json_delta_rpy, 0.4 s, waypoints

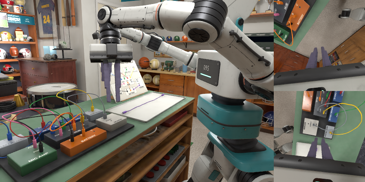R 583 -146 226, 5 7 -100, 79 -62 0, 16. L 529 206 226, -5 33 -94, -99 -13 0, 16. Base. Camera 498 752 380, -7 -97 -23, -100 7 1

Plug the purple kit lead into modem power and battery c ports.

{"right": {"position": {"x": 0.0, "y": 0.1, "z": 0.0}, "rotation": {"roll": 0.1, "pitch": 0.1, "yaw": 0.0}}, "left": {"position": {"x": -0.1, "y": 0.0, "z": 0.0}}, "base": {"forward": 0.0, "left": 0.0, "turn_left": -1.9}}
